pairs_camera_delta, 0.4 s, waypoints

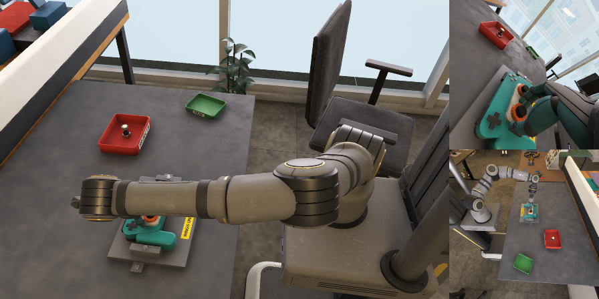R -164 141 741, -1 72 70, 40 -63 66, 37, tips 12 14 105, 20 64 106, 6 63 105. Base. Camera 1560, 1 -72 -70

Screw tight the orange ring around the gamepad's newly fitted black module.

position x=+1 y=+0 z=+0 rotation rx=+0.7 ry=-12.0 rz=-11.7 grip=-11 thumb thumb_x=+0 thumb_y=+7 thumb_z=+0 index index_x=+0 index_y=-9 index_z=+0 middle middle_x=+0 middle_y=+0 middle_z=+0 | base forward=+0 left=+0 turn_left=+0.0
